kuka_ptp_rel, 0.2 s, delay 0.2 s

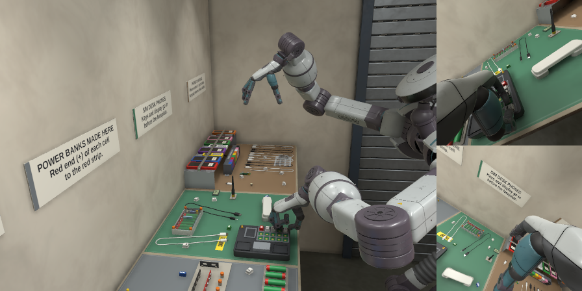R joints 125 37 -51 101 68 -112 51, 721 -151 485, 0 0 -100, 100 0 0, 119, tips 21 -14 152, 30 130 154, 6 130 155. L joints 112 54 -97 133 41 -81 88, 613 136 37, 0 0 -100, -100 -5 0, 8, tips 24 -38 133, 27 -76 135, 9 -56 78. Torso joints 413. Base. Camera 599 1331 773, 20 -93 -31, -98 -20 -4

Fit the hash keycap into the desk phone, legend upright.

R: PTP_REL {A1 -0.04, A2 0.02, A3 -0.02, A4 -0.13, A5 -0.03, A6 0.09, A7 -0.11}
L: PTP_REL {A1 1.65, A2 -2.63, A3 0.95, A4 -2.71, A5 2.59, A6 -0.46, A7 -0.76}
L: GRIP(7.9)
L: SET_middle({middle_x 0.0, middle_y 1.0, middle_z 6.6})
